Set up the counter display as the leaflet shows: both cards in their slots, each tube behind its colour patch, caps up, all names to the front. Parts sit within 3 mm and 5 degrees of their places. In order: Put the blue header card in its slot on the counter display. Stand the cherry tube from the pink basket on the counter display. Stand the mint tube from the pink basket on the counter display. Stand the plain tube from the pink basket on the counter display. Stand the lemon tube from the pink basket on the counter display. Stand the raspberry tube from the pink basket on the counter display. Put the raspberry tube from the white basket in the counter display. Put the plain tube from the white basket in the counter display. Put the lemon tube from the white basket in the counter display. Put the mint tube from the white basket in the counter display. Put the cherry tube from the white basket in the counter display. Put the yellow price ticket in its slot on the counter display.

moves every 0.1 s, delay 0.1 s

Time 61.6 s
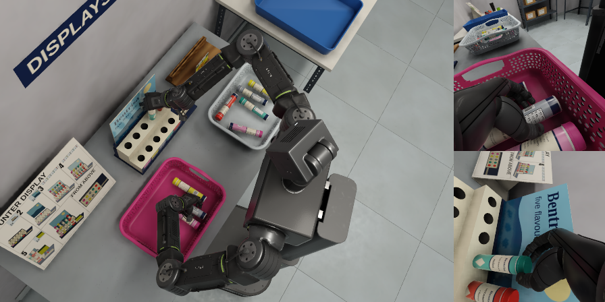C568 R478853429484586549405499470025t512520604i520557605m505557605r491536547l482535542e564777447 L527904338529591471451488414034t513484604i520437606m505437605r492466555l482467550e510826268

R501507498
R501506498 Lm501500500
R501506499
R501506499
R501507499
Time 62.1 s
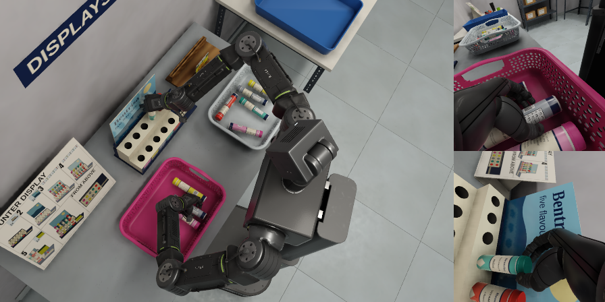C568 R479856428484586548405499470025t512520604i520557605m505557605r491536547l482535542e563779447 L527904338529591471451488414034t513484604i520437606m506437605r492466555l482467550e510826268

R501505499 Lm499500500
hold
hold
hold
Rt502518495m500491497 Li500503499m500501500
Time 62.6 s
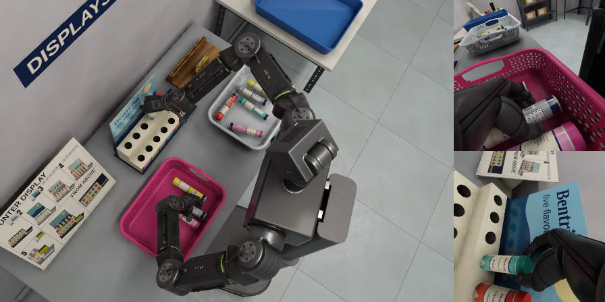C568 R479858428484586548405499470025t512520604i520557605m505557605r491536547l482535542e563780446 L527904338529591471451488414034t513484604i520437606m505438605r492466555l482467550e510826268

Rt501508499i499495499m500496499 Lt500494500i500507499m500506500
R501498499t500499500i500501500m500501500 Lt500489500i500506500m500511500
R501495498 Li500504500m500505500
R501485495500499499500t500499500i500502500m500502500 Lt500499500i499500500m500500499
R502472489500498498500t500499500i500502500m500502500 L501498499t500490497i499505499m500504498r500500499l500500499
R503461475499493496500t500497500i500504500m500504500 L500486500501500501500t501480493i498510497m500510496r500500497l500500498
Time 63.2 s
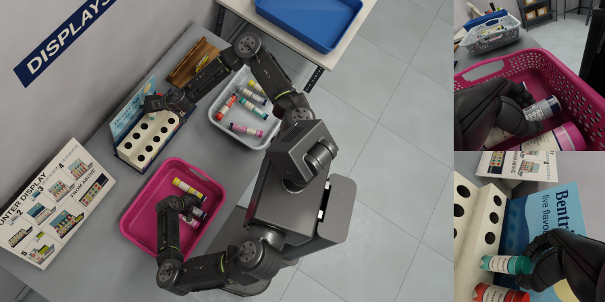C568 R479856428484586548405499470029t512517604i520559605m505559606r491536547l482535542e563778447 L527904338529591471451488414026t513480605i520442605m505442605r492466555l482467550e510826268

R504457461498487493500t500492500i500509500m500509500r500500503l500499503e493468499 L498470501501501501500t502474490i498514496m500513495l501500498
R505458450498481491500t500489500i500512500m500512500r500499503 L496452502504504503500r500500498l501500498
R507461445497477490500t500492500r500498506l500499505 L494441502508507504500t503475491i499514496m499514495r500500498l501500498
R509465445497475490500r500500503l500499502 L493439501512511506500r500500498
R510467447497474492500r500500503l500500501 L493442501515514507500m499514494r500500498l500500498
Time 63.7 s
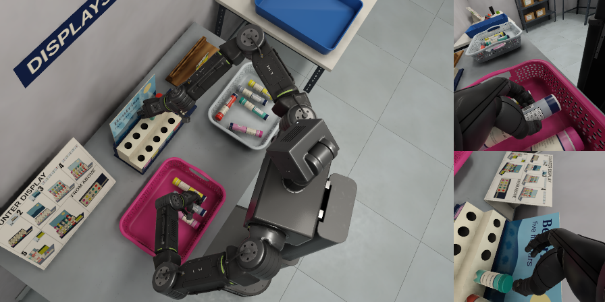C568 R480841413483589543413507452052t512507605i520572605m505572606r491534552l482534547e561766446 L525890339525593474447490415022t513478604i520443605m505443605r492466551l483467547e505819263

R512468449497474493500l500500501 L494448500517516508500
R513469452496473495500r500500502e494470492 L494454500517517509500r500500498l500500498
R514469454496473496500l501500501e496472493 L494459499518517509500e490482484
R515469456496472498500r500500501l501500501e498474493 L493462499518517510500
R516469459496473499500l500500501e501476495 L493463498518517509500
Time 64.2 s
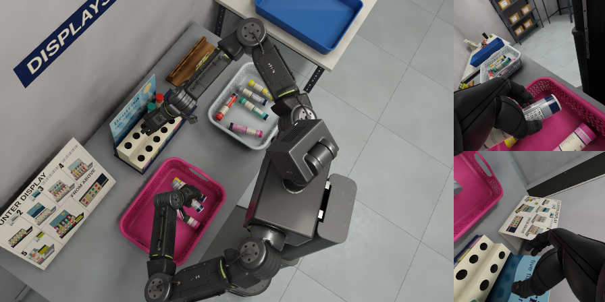C568 R485829394477592533435511424054t512506604i520572605m505572606r491535554l482533548e559755444 L522872340510599492431501427022t513478604i520443605m505443605r492466549l482467545e501812255

R517469460496472501500r500499501l500500501 L494465498518517510500t503474490r500499499l500499499
R519469462496473502500 L494466498518517509500
R519469464496473503500 L494468499518517510500
R520469466495473504500l501500501 L494468499518517509500
R520469468495473505500 L493469499518517510500r500499499l500499499
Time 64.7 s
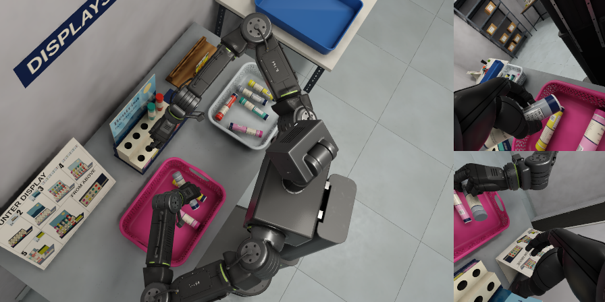C568 R491818379466592519466506406054t512506604i520572605m505572606r491534555l482533549e561749443 L519858340497599515416506446022t513478604i520443605m505443605r492466548l482466544e500806249

R522470470495473506500 L493469499518517510500
R522470471495473507500 L493470498518517510500
R524471473495473508500 L493470498518517509500
R524471474495474509500 L493470498518517509500
R525472475494474510500e507509505 L493470498518517510500
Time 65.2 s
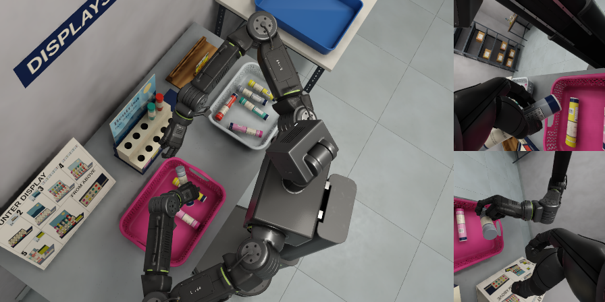C568 R499806368455589499501499400054t512506604i520572605m505572606r491534556l482533550e565752446 L515846340491591540406504468022t513478604i520443605m505443605r492465547l482465543e501802244

R525472477494475510500e506511505 L493470499518517510500
R526473478494475511500e506511505 L493471499518518510500
R526474479494475511500 L493471499518517509500
R526475480494475512500 L493471499518517509500
R526477481494476512500 L493471499518517509500
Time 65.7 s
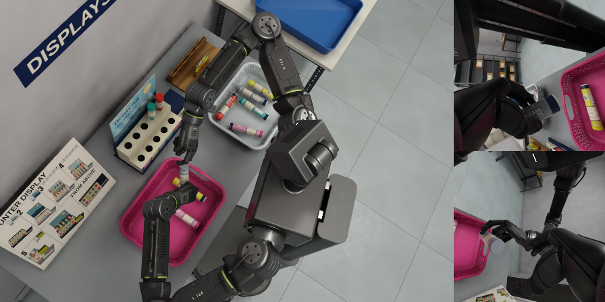C568 R508795358447582476534495406054t512506604i520572605m505572606r491534556l482533550e567755448 L512835341491578562401497490022t513478604i520443605m505443605r492465547l482465543e501799240

R525481483494478512500 L493472499517516509500
R522487484494481511500 L494473500516514508500
R515498485495485509500 L496474501513512507500
R508508486496488507500 L498476502510509506500
R504510489 L499483501506506504500
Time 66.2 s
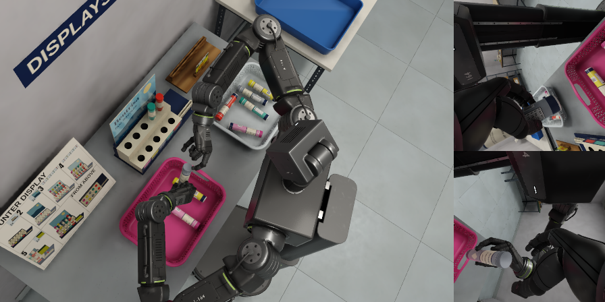C568 R516790352445571457558495418054t512506604i520572605m505572606r491534556l482533550e567761448 L510824341497562578401486508022t513478604i520443605m505443605r492465547l482465543e501798239

hold
L501495500
hold
hold
hold
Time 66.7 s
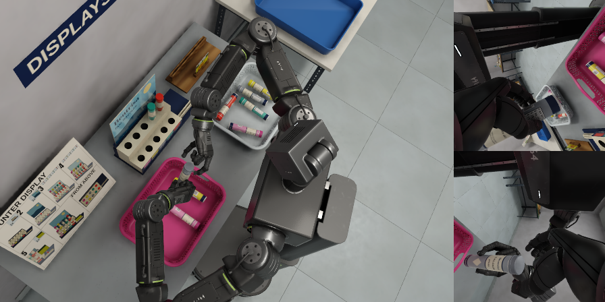C568 R516792349445569453562495421054t512506604i520572605m505572606r491534556l482533550e566762448 L510820342499559580402483511022t513478604i520443605m505443605r492465547l482465543e501797239

hold
hold
hold
R501500500
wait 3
R500505499499499501500t500506500i499494500m500494500
R500510498499498502500t500511500i499489500m500489500e498506500
R499512498498497502500t500512500i500488500m500488500e497506499
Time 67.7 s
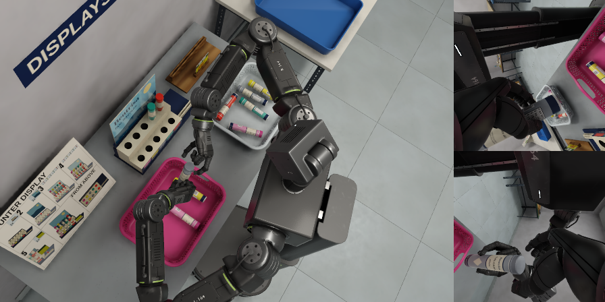C568 R516793350445569452562495422047t512509605i520569605m505569606r491534556l482533550e566763448 L510820342499559580402483511022t513478604i520443605m505443605r492465547l482465543e501797239

R500511498t500511500i500488500m501487500e497506499 Le499498500
R500507498t500510500i500489500m501489500
Rt500504500i500497500m500499499
Rt501508498i500498499m500497498r500500499l500500499
Rt503516496i499495498m499494497r500500498l500500498
